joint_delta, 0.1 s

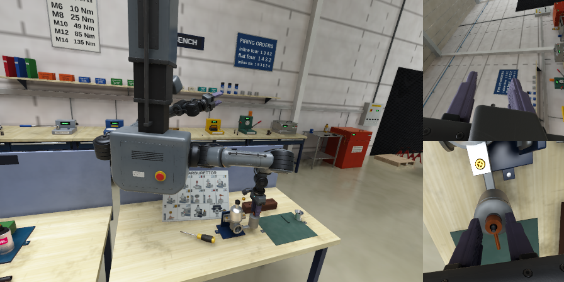R joints 65 118 -95 123 -62 -4 163, 169 -561 138, 0 0 -100, 93 36 0, 34. L joints 101 -10 -60 106 -21 -71 -16, 345 -284 776, 66 -68 31, 45 3 -89, 46. Torso joints 520. Base. Camera -848 -267 841, 96 1 -27, 3 -100 9

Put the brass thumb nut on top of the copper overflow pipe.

R500515547515461522499510 B500500500
